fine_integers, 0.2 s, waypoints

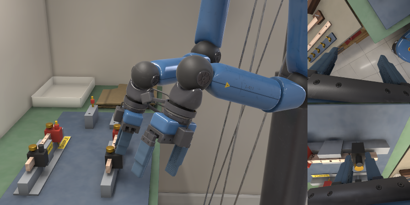R 457 27 118, 32 -3 -95, 8 100 -1, 30. L 412 275 189, 37 7 -93, -82 -45 -36, 94. Base. Camera 562 908 597, -21 -91 -36, -98 22 0
45688,2718,11803,1140,28138,-271,3046,41158,27471,18888,-24393,14832,-4219,9400,0,0,0

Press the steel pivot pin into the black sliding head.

45811,2747,13491,1167,28723,-235,3047,41139,27448,18860,-24391,14829,-4225,9400,-12,2,0
